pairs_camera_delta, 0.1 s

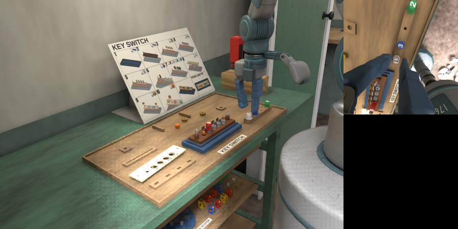R 260 -22 957, 7 92 40, 73 22 -65, 25. Camera 442, -6 -91 -40

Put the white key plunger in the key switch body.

position x=-1 y=+2 z=+1
